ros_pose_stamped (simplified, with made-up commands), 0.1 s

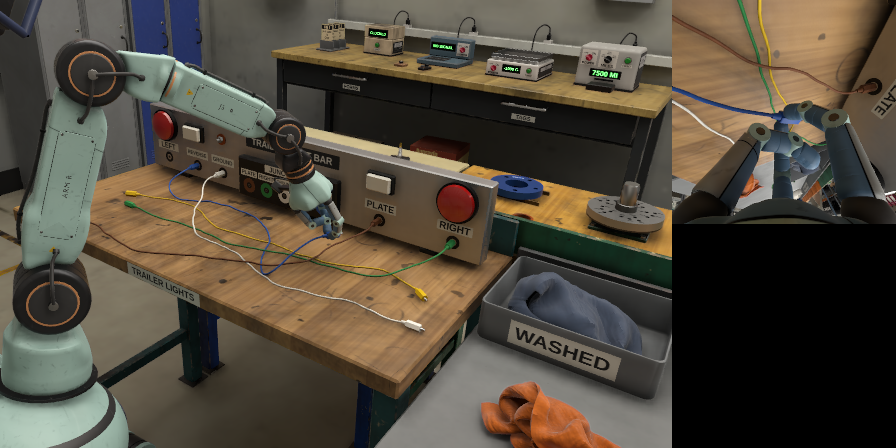R 449 -244 940, 34 -22 -91, 77 -49 41, 18, tips 0 28 99, 11 2 143, -12 3 143. Base. Camera -488 -884 1485, 76 50 -42, 57 -82 4
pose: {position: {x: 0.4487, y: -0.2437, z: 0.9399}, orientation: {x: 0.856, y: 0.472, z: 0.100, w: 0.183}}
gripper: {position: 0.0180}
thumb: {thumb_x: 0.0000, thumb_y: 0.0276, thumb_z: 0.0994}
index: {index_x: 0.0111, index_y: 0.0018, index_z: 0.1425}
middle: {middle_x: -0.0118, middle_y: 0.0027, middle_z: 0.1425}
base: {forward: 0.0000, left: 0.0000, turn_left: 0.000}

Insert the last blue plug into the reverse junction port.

pose: {position: {x: 0.4820, y: -0.1930, z: 0.9458}, orientation: {x: 0.796, y: 0.570, z: 0.122, w: 0.166}}
gripper: {position: 0.0030}
thumb: {thumb_x: 0.0000, thumb_y: 0.0275, thumb_z: 0.0995}
index: {index_x: -0.0029, index_y: 0.0008, index_z: 0.1355}
middle: {middle_x: 0.0021, middle_y: 0.0016, middle_z: 0.1355}
